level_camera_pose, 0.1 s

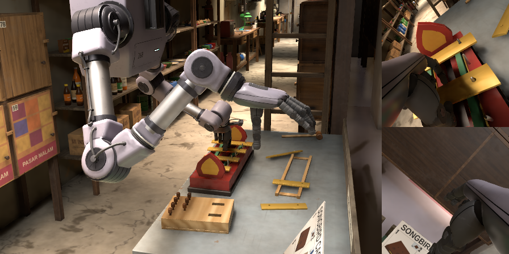R 186 289 886, 34 93 -10, 92 -36 -15, 96, tips 15 -12 123, 26 105 124, 5 106 125, -16 106 122, -40 102 103. L 136 650 1815, -1 100 -4, -15 -4 -99, 20, tips 15 -22 110, 23 -70 111, 5 -45 63, -12 -43 56, -28 -40 51. Base. Camera 728, -1 29 96, 100 3 0
R547572471534593490592464485096t500500500i500500500m500500500r500500500l500500500 L534662704499600496485496401020t500500500i500500500m500500500r500500500l500500500 B500500500

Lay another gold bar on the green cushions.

R547572472 L534663704499600496485496401017t499501500
